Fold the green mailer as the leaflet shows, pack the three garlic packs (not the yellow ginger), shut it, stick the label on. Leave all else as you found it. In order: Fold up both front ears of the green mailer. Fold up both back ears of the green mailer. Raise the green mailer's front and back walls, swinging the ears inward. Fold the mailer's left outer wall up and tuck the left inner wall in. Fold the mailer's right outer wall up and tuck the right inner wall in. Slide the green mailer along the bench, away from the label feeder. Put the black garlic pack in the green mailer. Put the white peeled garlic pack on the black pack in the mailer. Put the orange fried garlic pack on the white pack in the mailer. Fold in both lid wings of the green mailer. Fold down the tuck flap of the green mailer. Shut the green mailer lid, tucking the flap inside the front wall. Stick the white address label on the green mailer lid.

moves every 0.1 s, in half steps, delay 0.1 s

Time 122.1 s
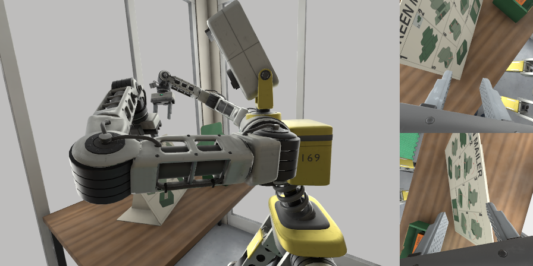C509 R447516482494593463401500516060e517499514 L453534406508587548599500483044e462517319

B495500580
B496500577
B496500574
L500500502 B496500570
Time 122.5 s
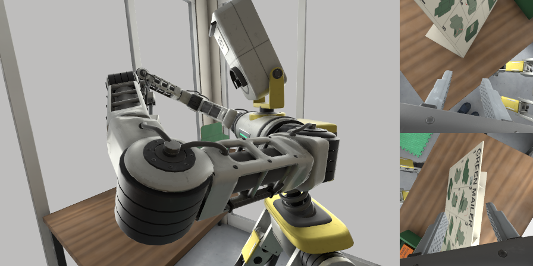C509 R432516454503593463400500492060e492499501 L456534382497587548600500507044e485517299

B496500566
B496499561
R500500502 B497499556
B497500551
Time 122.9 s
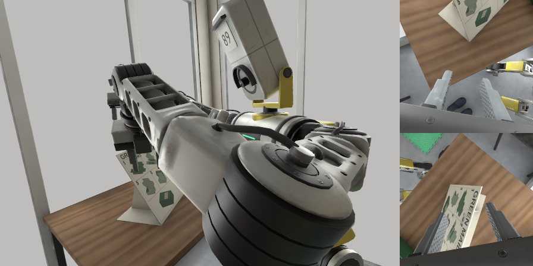C509 R425516429510593464404500473060e474499487 L463534363488587547597500526044e508517287

B497500545
L500500500 B498500538
R500500502 B498500532
B499500525
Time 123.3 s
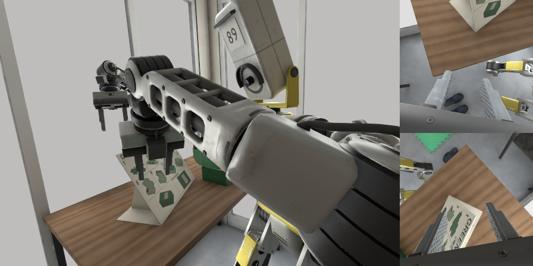C509 R423516413514593465408500461060e464499475 L469534352482587545592500538044e525517282

B499500519
R500500502 B499500511
L498500502500502500500 B499500505
B494500501
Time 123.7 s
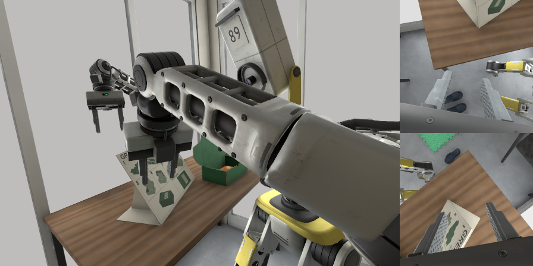C509 R423516406516593466410500457060e460499469 L472534347479587544590500543044e532517280

B483500499
R502498502 B469500499
B457500500
B448500500
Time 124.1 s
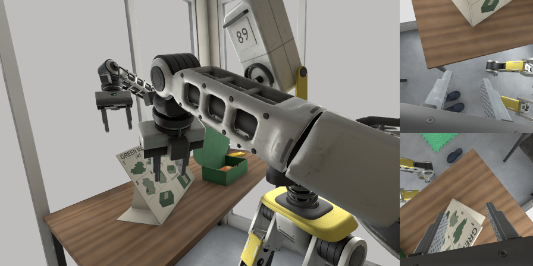C509 R431516410516593466410500457060e466499472 L480535352480587544591500542044e538517283

B442500500
B438500499
B436500499
B437500499
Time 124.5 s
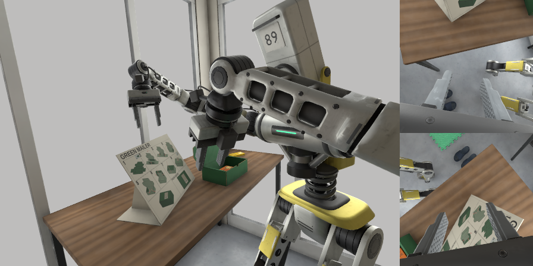C509 R454516421516593466410500457060e488499483 L503534363480587544591500542044e560517294

B441500500
B447500500
B456500500
B467500500
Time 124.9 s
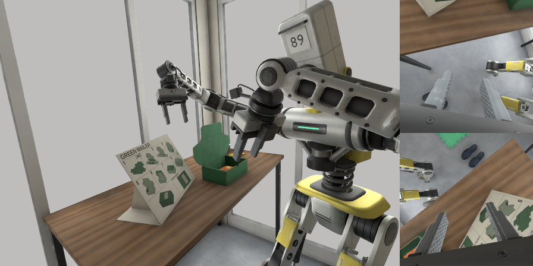C509 R477516432516593466410500457060e511499494 L525534373480587544591500542044e583517305

B479500500
B491500499
B498500496
B501500489
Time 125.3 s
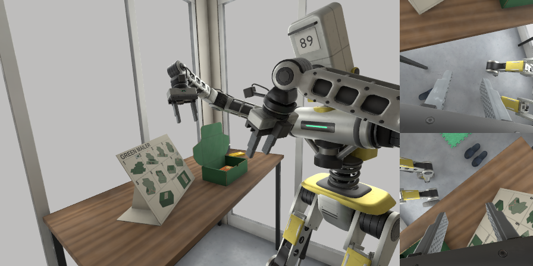C509 R484516436516593466410499457060e521499498 L532534377480587544591500542044e592517309

B500500480
R501500504 B500500471
L500500502 B500500463
L498500502 B500500455
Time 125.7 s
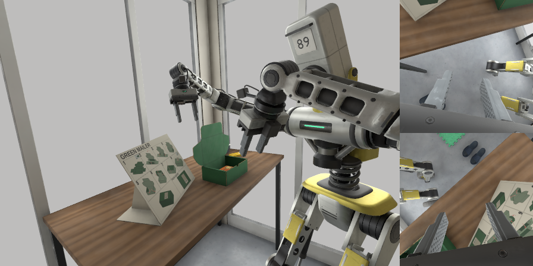C509 R485516447513593465406500465060e527499507 L528534384484587546594500534044e582517312

B499500448
B499500441
R500498502 B500500435
R500500502 B500500430
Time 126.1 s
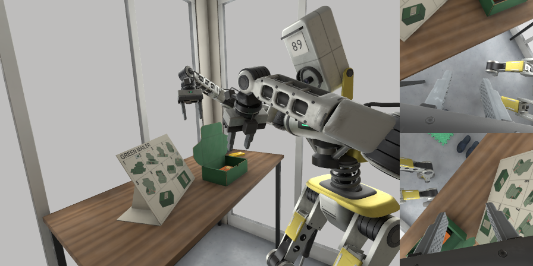C509 R489516467508593463402500479060e538499518 L523534399491587548598500519044e568517318

B500500426
B500500423
L500500502 B500500420
R500500500 B500500418
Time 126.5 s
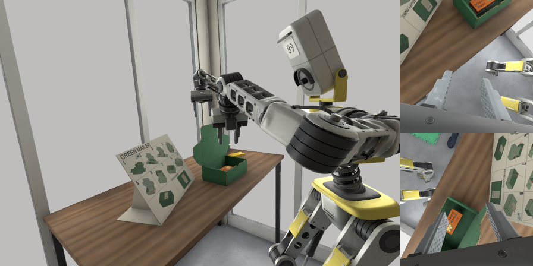C509 R502516496499593462400500501060e560499534 L519534421502587548600500497044e545517332

B500500417
B500500418
B500500419
B500500421
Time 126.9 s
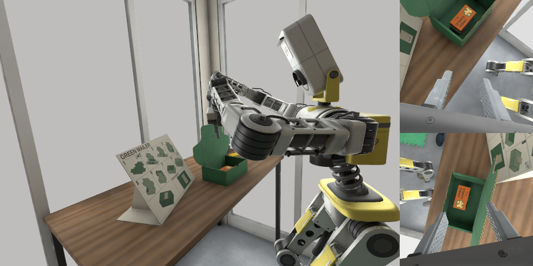C509 R523516523490593464403500526060e588499545 L521534447514587546596500472044e524517353

B500500424
B500500428
B500500433
B500500439
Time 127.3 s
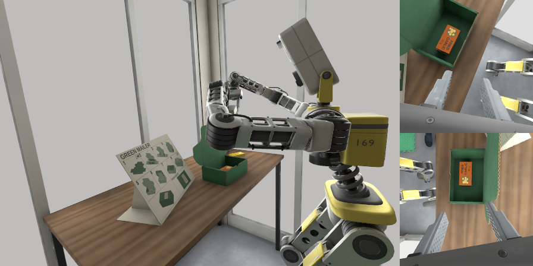C509 R547516543482593467412500547060e616499550 L528534468524588542587500452044e510517377

L500500498 B500500445
B500500451
R498500498 B500500459
B500500467
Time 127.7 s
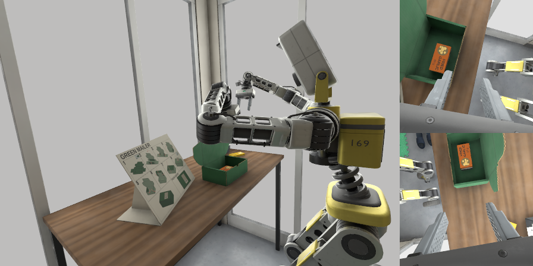C509 R566516553477593470420500561060e637499548 L536534483530588538579500438044e503517397

B500500475
B500500484
R498500498 L498500498 B500500493
hold
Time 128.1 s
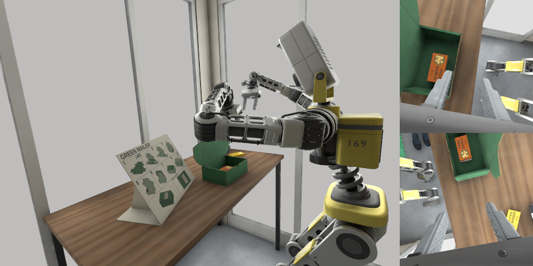C509 R574516556475593472425500566060e646499547 L540534488533588536574500433044e501517406

hold
hold
hold
R494510501 L485504497
R486522503498500500495 L464510495
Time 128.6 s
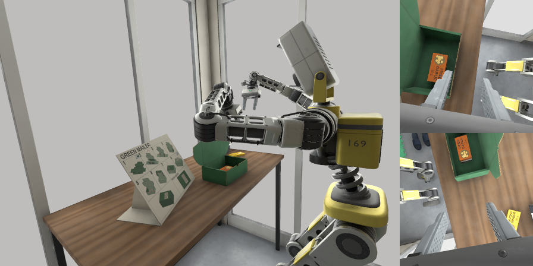C509 R574516556475593472425500566060e646499547 L539534488533587536574500433044e501517406

R472542504498500502500 L433518493
R462560506496500503497 L408526490
R455572507496500503500 L395532485500498500500
R451578508495498503496 L391532486
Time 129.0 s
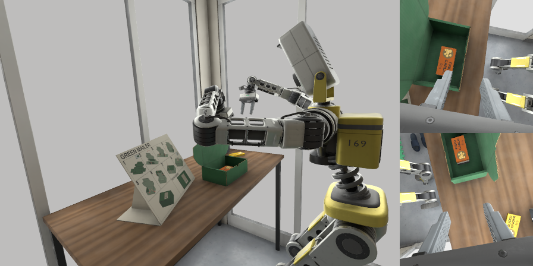C509 R569524557474592470425500566052e644503548 L526538486533587536574500433044e500520402

R449580509495498505500 L389532486
R449580510495500505497 L389532486
R447576511497500505500 L391532488500498502500
R447570511497500505500 L397534495
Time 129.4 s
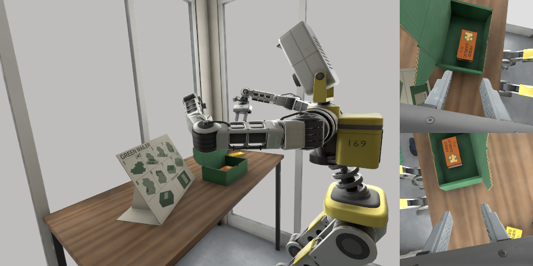C509 R558541559472590467424500565045e637510549 L502545483533587536575500434044e500524398

R449556512495500505500 L419540515498498500500
R454542516 L443544532
R466528513498500502500 L466534535500498502500
R479518508498500502500 L481522526
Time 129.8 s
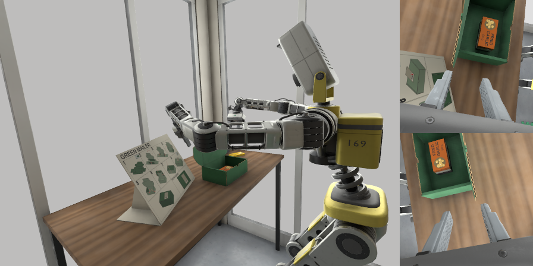C509 R547554561469588464424500565045e627516548 L484553486533587536576499435044e501525405

R491506504 L493510516
hold
hold
hold
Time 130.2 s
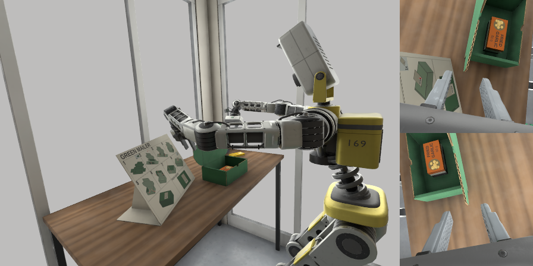C509 R544556563468587463424500565045e623517547 L482556489532587537576500435044e501526410

R498506498 L502506502
R495514495500500500495 L505514505500500500496
R491526487 L508526511
R489536484500500500496 L513536516500500500496
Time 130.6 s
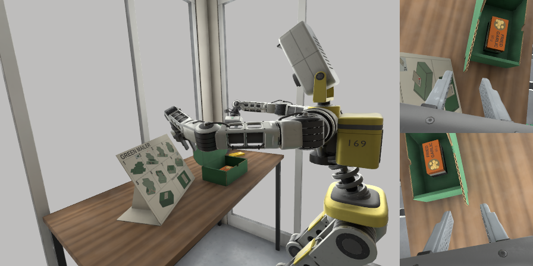C509 R544558562468587463424500565040e623518547 L482558490531588537576500435040e501526409

R486542482 L518542517
R486540482e496512501 L516538517
R489530486e498504498 L511530512
R494518491e498506500 L508518509
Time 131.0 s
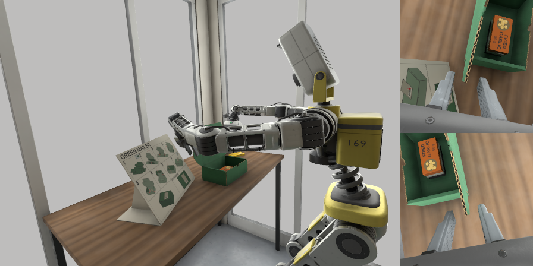C509 R541566558469587463424500565036e623521547 L486566493531588537576500435036e502530410

R497508496e496508501 L503510504
Re498500500
hold
R500500500500500500464 L500500500500500500464
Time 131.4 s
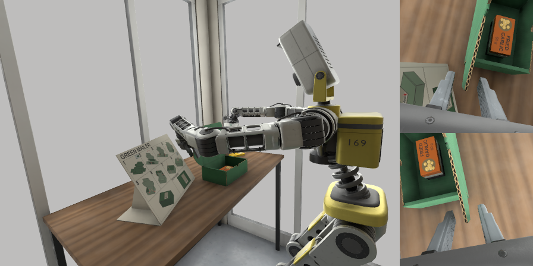C509 R540568557468587463424500565036e622522547 L486569494531588537576500435036e502532411

hold
hold
hold
hold
